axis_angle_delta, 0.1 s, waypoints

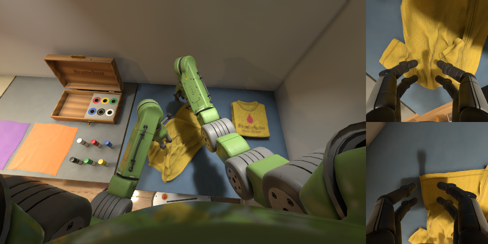R 578 -66 61, 0 -1 -100, -73 -68 1, 42, tips 19 -29 147, 18 29 147, -18 28 147, -18 -28 147. L 367 76 77, 0 0 -100, -73 -69 0, 37, tips 19 27 147, 18 -27 147, -18 -27 147, -18 27 147. Base. Head -6 63. Camera 96 -6 779, 45 -5 -89, -10 -100 0

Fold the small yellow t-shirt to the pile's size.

right position: 0.0 -0.1 0.0; rotation: -0.37 0.93 -0.01 0.1; gripper: 4.1; thumb: 0.0 0.1 0.0; index: 0.0 -0.1 0.0; middle: 0.0 0.0 0.0; ring: 0.0 0.0 0.0
left position: 1.3 1.6 -0.1; rotation: 0.32 -0.04 -0.95 0.5; gripper: 4.0; thumb: 0.0 0.1 0.0; index: 0.0 0.0 0.0; middle: 0.0 0.0 0.0; ring: 0.0 0.0 0.0
base: 0.0 0.0 0.0
